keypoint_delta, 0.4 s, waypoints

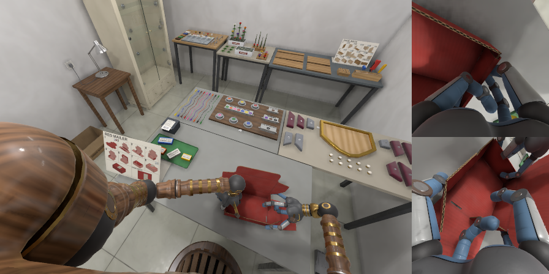R 360 975 278, -80 56 20, 24 -1 97, 171, tips 0 -100 178, 45 0 179, 0 91 180, 25 0 114. L 120 992 320, -8 100 3, -54 -2 -84, 48, tips 0 16 180, -27 -1 104, 4 -52 177, -28 0 179. Base. Camera 1031, 0 76 65, 100 0 0

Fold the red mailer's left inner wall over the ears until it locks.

R500500503505499511494503482t500502501i500500500m500494501r500500501 L501520502501500504495500496t500500500i502503510m498501500r500500500 B500500500
